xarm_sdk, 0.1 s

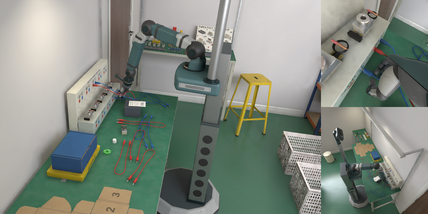R 570 -133 828, 24 54 -81, 7 -84 -54, 9, tips 17 30 107, 18 64 108, 6 44 74. Base. Camera -49 1718 1824, 15 -87 -47, -97 -21 8
arm.set_servo_cartesian([569.6, -132.8, 827.9, -146.4, -13.6, -4.2])
arm.set_gripper_position(76)
arm.move_thumb(17.5, 30.2, 106.6)
arm.move_index(17.6, 64.0, 108.0)
arm.move_middle(5.9, 43.5, 73.7)
base.move(0.0, 0.0, 0.0)

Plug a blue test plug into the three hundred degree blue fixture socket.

arm.set_servo_cartesian([569.6, -132.6, 827.8, -146.4, -13.3, -4.0])
arm.set_gripper_position(73)
arm.move_thumb(17.3, 30.2, 106.6)
arm.move_index(17.4, 63.8, 107.7)
arm.move_middle(5.8, 43.8, 74.1)
base.move(-0.1, 0.0, 0.0)
